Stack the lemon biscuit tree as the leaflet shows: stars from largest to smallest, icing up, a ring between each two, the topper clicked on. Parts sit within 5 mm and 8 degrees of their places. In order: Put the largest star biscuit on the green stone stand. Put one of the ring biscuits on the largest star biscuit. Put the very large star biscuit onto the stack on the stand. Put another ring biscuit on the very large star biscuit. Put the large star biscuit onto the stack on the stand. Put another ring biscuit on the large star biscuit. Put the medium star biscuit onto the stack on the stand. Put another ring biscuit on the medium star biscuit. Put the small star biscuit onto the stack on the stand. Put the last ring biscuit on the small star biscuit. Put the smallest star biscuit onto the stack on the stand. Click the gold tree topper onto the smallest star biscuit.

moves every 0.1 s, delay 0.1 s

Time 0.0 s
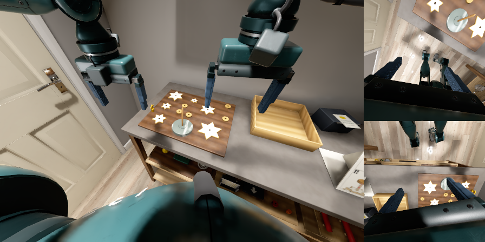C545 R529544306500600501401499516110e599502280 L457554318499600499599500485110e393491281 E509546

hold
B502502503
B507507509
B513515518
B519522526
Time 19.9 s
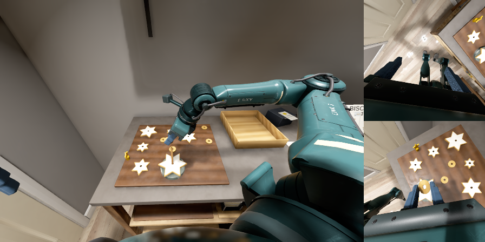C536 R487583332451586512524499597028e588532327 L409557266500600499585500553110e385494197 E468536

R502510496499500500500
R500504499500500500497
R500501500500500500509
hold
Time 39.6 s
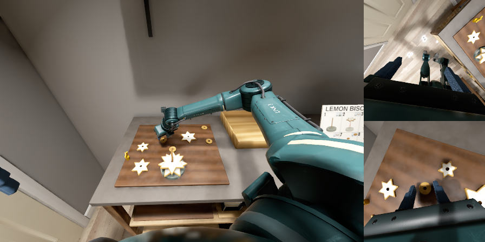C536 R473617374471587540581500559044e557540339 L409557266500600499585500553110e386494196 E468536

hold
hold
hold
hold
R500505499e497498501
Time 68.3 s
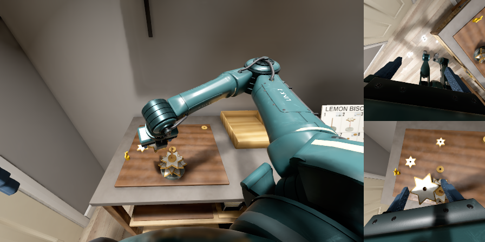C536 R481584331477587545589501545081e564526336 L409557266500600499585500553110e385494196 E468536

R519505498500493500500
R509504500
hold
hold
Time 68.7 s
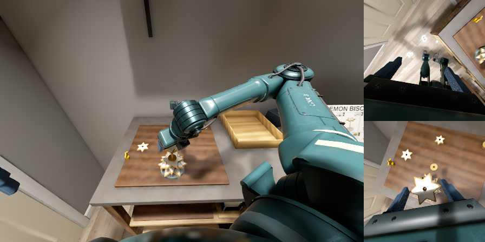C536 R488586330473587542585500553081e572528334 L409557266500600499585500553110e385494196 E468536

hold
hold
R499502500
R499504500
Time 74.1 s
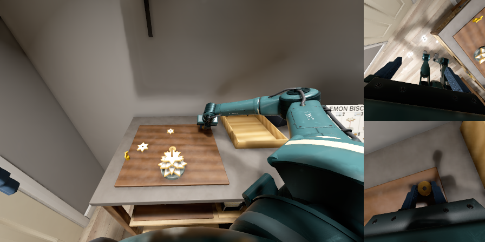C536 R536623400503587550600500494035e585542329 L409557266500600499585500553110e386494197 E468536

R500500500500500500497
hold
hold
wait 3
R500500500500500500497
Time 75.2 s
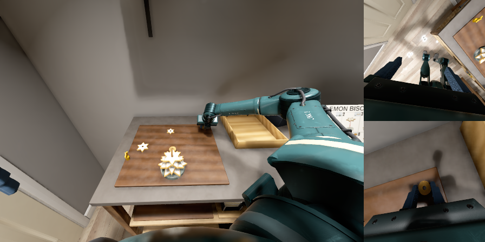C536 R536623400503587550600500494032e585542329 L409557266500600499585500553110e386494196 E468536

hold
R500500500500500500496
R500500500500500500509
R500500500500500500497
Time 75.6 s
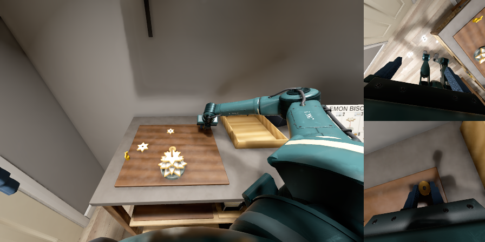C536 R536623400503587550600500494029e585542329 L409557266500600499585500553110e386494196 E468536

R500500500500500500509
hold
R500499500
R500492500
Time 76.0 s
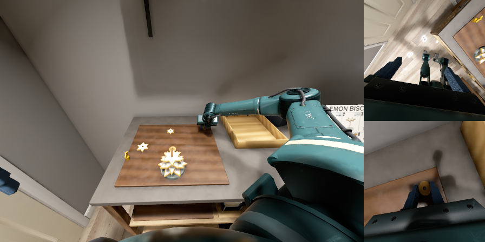C536 R536623400503587550600500494029e585542329 L409557266500600499585500553110e386494196 E468536

R499483498
R492473488500498500500
R484467475500495500500
R476467464500492500500
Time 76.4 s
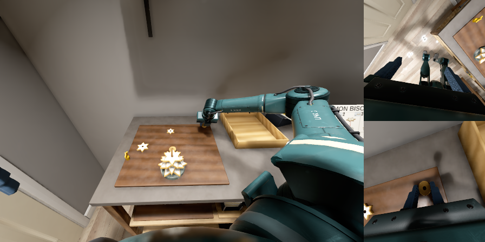C536 R534614397502586550600500496029e587541327 L409557266500600499585500553110e385494196 E468536

R471472456500489500500e508492493
R468477452500488499500
R467479450499487499500
R466480449499486500500
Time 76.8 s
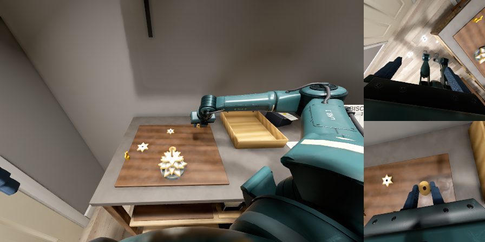C536 R521602378494586550599500512029e592538324 L409558266500600499585500553110e385494197 E468536

R466480449499485500500
R466480449500486500500e490490507
R466481449500486500500
R466482448499487500500
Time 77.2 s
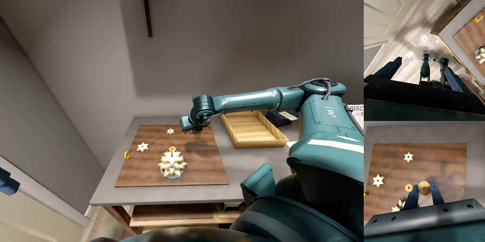C536 R504592353482586547594500535029e588534327 L409557266500600499584500553110e386494197 E468536

R467482449499488500500
R470485455500491499500e467485517
R475490463500493499500e467484514
R483496475
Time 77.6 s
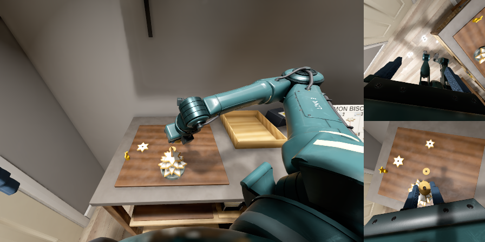C536 R492586336477586545588499547029e578530332 L409558266500600499585501553110e385494197 E468536

R492502486499498500500
R497503494
hold
hold
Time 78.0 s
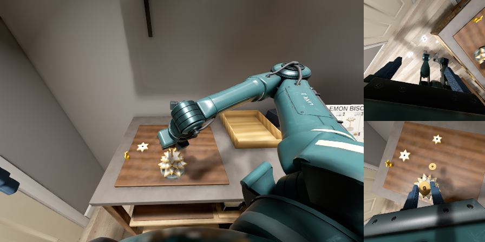C536 R489586330475587543587500550029e570527334 L409557266500600499585500553110e385494196 E468536

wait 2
R499503500
R498506499
R499509499
R500511500
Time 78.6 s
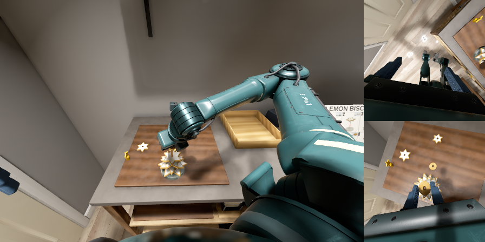C536 R488588330475587543587500549029e569528335 L409557266500600499585500553110e386494196 E468536

R500517500
R500523500
R500523500
R500521500500500501500
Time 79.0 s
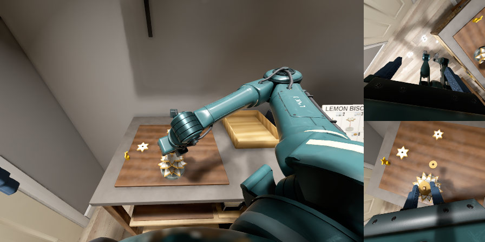C536 R488596330476587543587500550029e568533336 L409557266500600499585500553110e386494196 E468536

R500515500e497504501
R500509500e498501501
hold
R500501500500500500518
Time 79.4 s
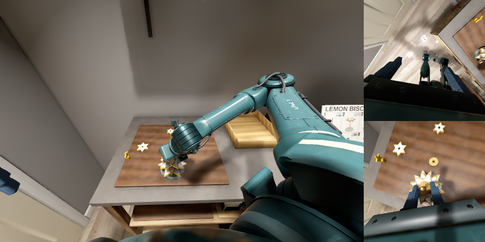C536 R488602330475587543587500550029e568535336 L409558266500600499585500553110e385494197 E468536

hold
hold
hold
hold
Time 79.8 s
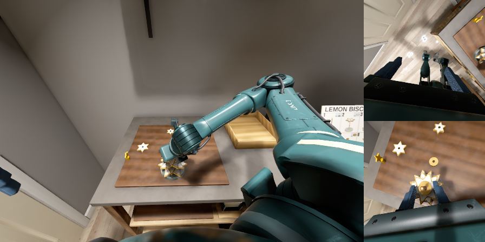C536 R488602330475587543587500550047e567535337 L409558266500600499585500553110e385494197 E468536

hold
R500493500
R497486502
R485482511500499500500
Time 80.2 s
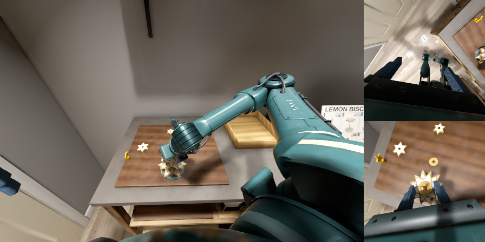C536 R488600330475587543587500550047e568534336 L409558266500600499585500553110e385494196 E468536

R472484521500498500537
R460496529500496500500e473494506
R454508534500495500500e467500507
R452515536500495500500e464507507
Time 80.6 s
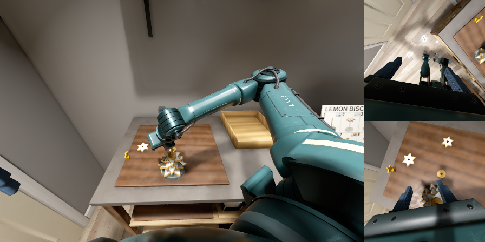C536 R475596340474587542585500553067e561531338 L409558266500600499584500553110e385494197 E468536

R452519535500495501500e462510505
R454525533500494501500e463513503
R458529531500495501500
R468533524501496501500
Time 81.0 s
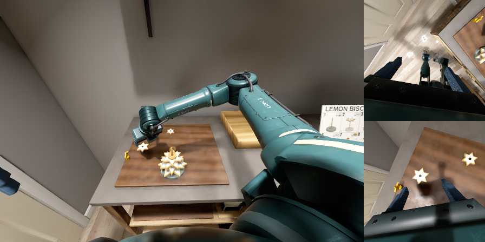C536 R455605355471587540580500559084e544535340 L409558266500600499584500553110e386494197 E468536

R479534515501497501500
R490528507
R497519502500499500500
R500509500
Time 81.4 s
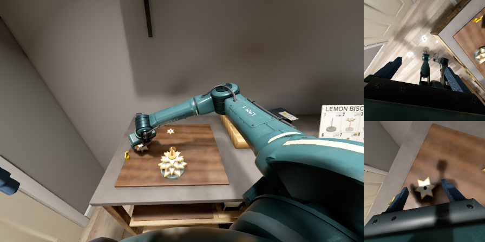C536 R447618361469587539578500562084e534543340 L409557266500600499585500553110e386494196 E468536

hold
hold
R500501500
hold
hold
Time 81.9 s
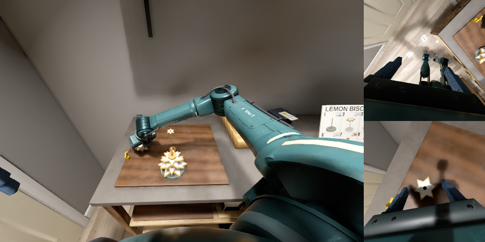C536 R447619361469587539578500562084e534544340 L409558266500600499585500553110e385494196 E468536

hold
R500505500
R500510500500499500494
R500510500
R499507500
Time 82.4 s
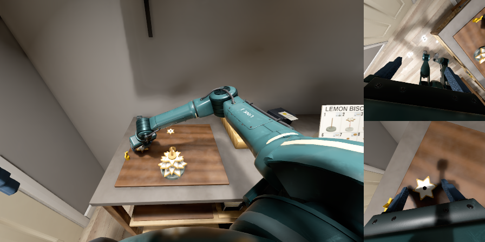C536 R447622361469587538578500563084e534546339 L409558266500600499585500553110e385494197 E468536

hold
hold
R501501500500500500485
hold
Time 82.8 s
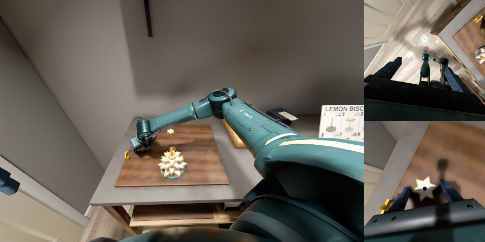C536 R447623361469587539578500563078e533547339 L409558266500600499585500553110e385494197 E468536

hold
hold
hold
hold
R500492500e501492501
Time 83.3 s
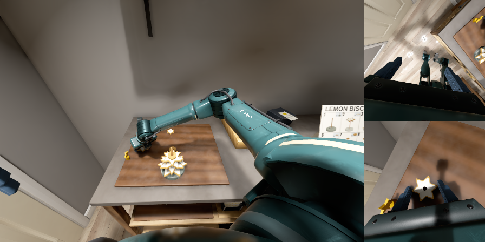C536 R447623361469587539578500563066e533547339 L409558266500600499585500553110e385494197 E468536

R501481498 Le500500500
R508464494500497500500
R518454487500494500500
R530454479500491500500
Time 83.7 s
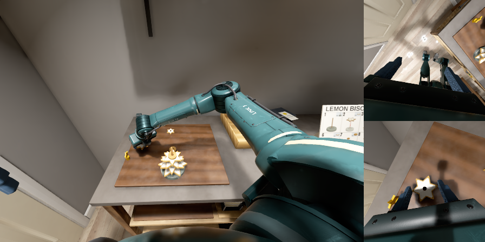C536 R448615359468587538576500565066e536540340 L409557266500600499585500553110e386494196 E468536

R537455473500489500500
R542460469500487500500
R544462467500486500500
R546465466500487500500
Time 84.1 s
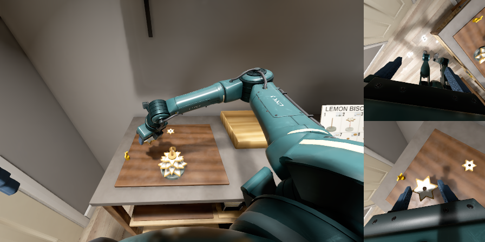C536 R463596348462586533565500576066e556531339 L409558266500600499585500553110e385494196 E468536

R545469466500488499500e554491480
R542480468500489499500
R535493473499492499500
R522505484499495499500
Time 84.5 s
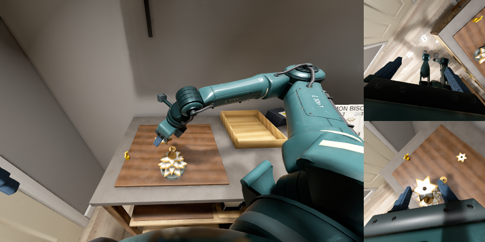C536 R482582334456586526551500586066e580528331 L409557266500600499585500553110e385494197 E468536

R508512494
R501510499
R500504500
hold
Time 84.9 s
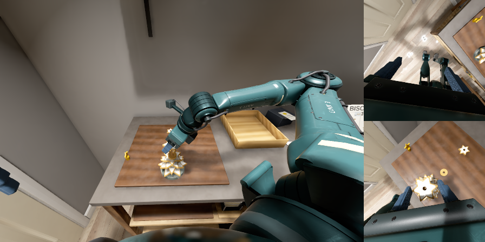C536 R488585330456587523547500588066e586531328 L409557266500600499584500553110e386494196 E468536

hold
hold
R500503500
R501505500
R501507499
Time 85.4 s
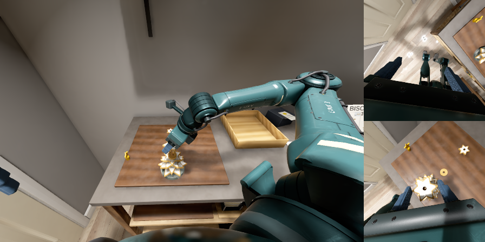C536 R488586330456587523547500588066e586531328 L409557266500600499585500553110e386494196 E468536

R500510499
R500516500
R500520500
R500521500
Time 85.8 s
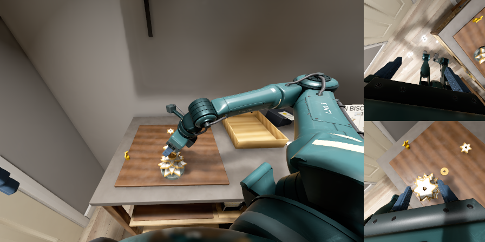C536 R488591330456587524547500588066e585533328 L409557266500600499585500553110e386494196 E468536

R500518500e498505502
R500513500e499501502
R500507500
R500503500
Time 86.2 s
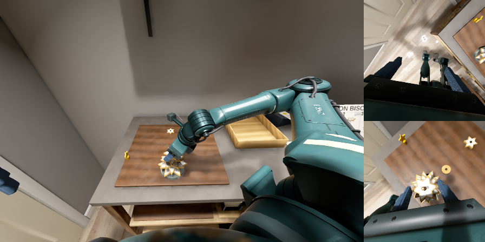C536 R488599329456587523547500588066e584536329 L409558266500600499585500553110e385494196 E468536

R500502500500500500513
hold
hold
hold
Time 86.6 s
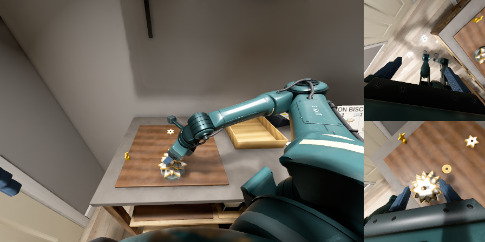C536 R488600329456587523547500588079e584536329 L409559266500600499585501553110e385495197 E468536

hold
hold
R500491500
R500481502500499500500
R500468509500493500500
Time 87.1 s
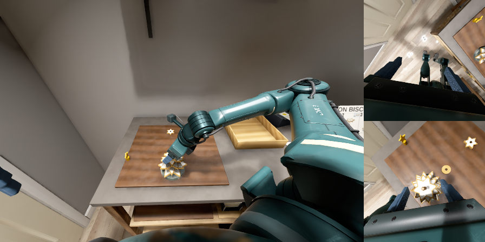C536 R488596330456587523546500589079e585535329 L409558266500600499585500553110e385494197 E468536

R498459519500486500465
R496467533500480500500
R495481545500475501500
R496506545500471501500
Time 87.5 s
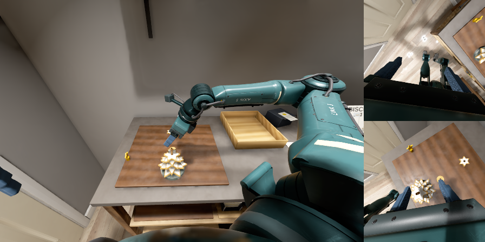C536 R487583343451587510520500598061e587533327 L409558266500600499585500553110e385495197 E468536

R497531536500469501500
R498550523500469501500e479513513
R499559513501470501500
R500557506501475500500
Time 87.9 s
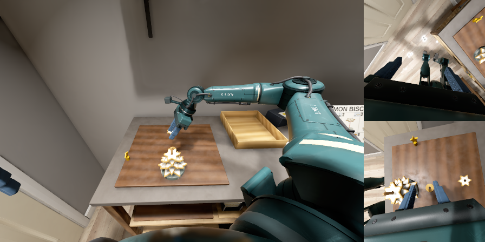C536 R486598354451586489481501598044e582535330 L409558266500600499584500553110e385494196 E468536

R500551501501481500500
R500538500501487501500
R500523500501494501500
R500511500501498500500
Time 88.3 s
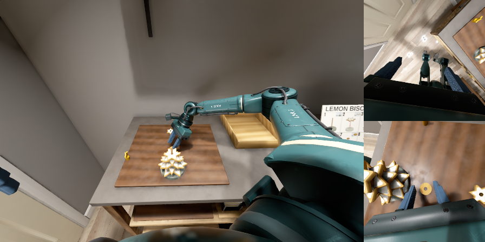C536 R486617355455586478456500590044e574544334 L409557266500600499585500553110e386494196 E468536

hold
hold
hold
R501500500
hold
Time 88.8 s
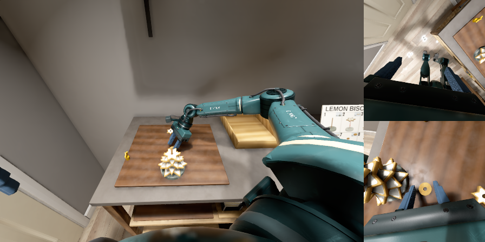C536 R486619355455587478456500590044e573545335 L409557266500600499585500553110e385494196 E468536

R500500500
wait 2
R501502500
R503504500
R503506500
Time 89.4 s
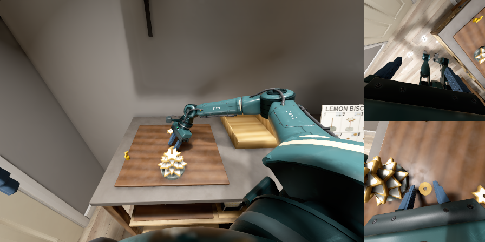C536 R487620355455587478456500590044e573545335 L409557266500600499585500553110e385494196 E468536

R501508500500500500497
R500508500
R500506500
R500503500500500500497
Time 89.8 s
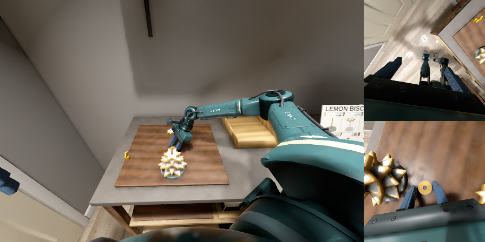C536 R487623355455587478456500590041e573546334 L409557266500600499585500553110e386494196 E468536

hold
R500500500500500500497
hold
R500500500500500500497
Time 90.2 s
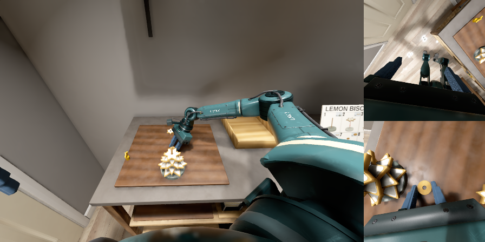C536 R487623355455587478456500590035e573547335 L409557266500600499585500553110e386494196 E468536

hold
hold
hold
hold
R500500500500500500497
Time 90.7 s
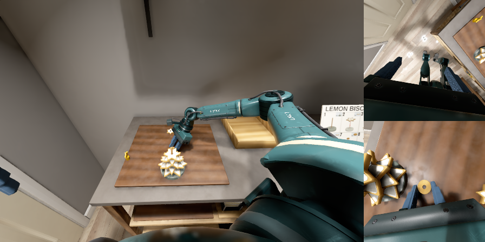C536 R487623355455587478456500590033e573547335 L409557266500600499585500553110e385494196 E468536

R500500500500500500496
R500500500500500500509
R500500500500500500497
hold
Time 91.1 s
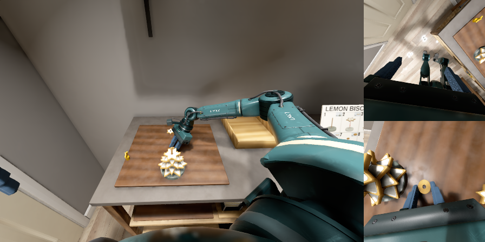C536 R487623355455587478456500590031e573547335 L409557266500600499585500553110e385494196 E468536

hold
hold
hold
R500492500
R500481500500501500500
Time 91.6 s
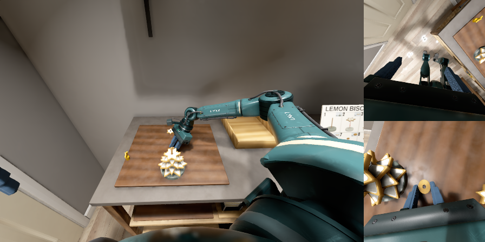C536 R487623355455587478456500590029e573547335 L409557266500600499585500553110e385494196 E468536

R500464499500506500500
R500450498500512499500e516477493 Le500500501
R500441494500519499500e520474490
R500440488499524500500e523477487
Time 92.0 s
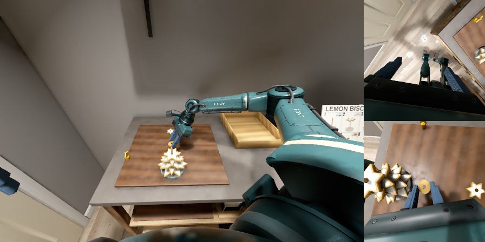C536 R487609354453587482464500593029e577541333 L409557266500600499585500553110e385494196 E468536

R502449474499526500500
R503461461500526499500
R502479455500522499500
R502494457499517500500
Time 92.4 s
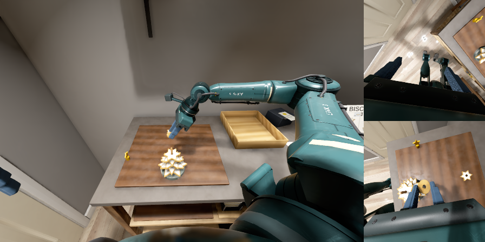C536 R488587344450587501501499600029e587533327 L409558266500600499585501553110e385494197 E468536

R502503469499510500500
R501505482499505500500
R500504492
hold
